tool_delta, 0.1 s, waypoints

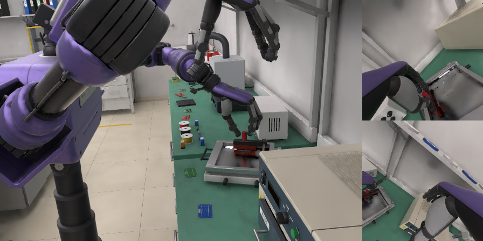R 141 144 962, 0 100 0, 100 0 5, 168, tips 26 -19 216, 37 182 218, 7 183 219, -22 184 213, -49 181 180. L 242 546 1367, 17 99 -4, -95 17 27, 28, tips 26 -55 217, 37 -109 219, 7 -110 218, -22 -108 213, -48 -111 191. Camera 1538, -2 33 94, 100 7 0

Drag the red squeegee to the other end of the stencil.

R500500500500500500500 L500502509501500500496t500502500i500506501m500506501r500507500l500507500
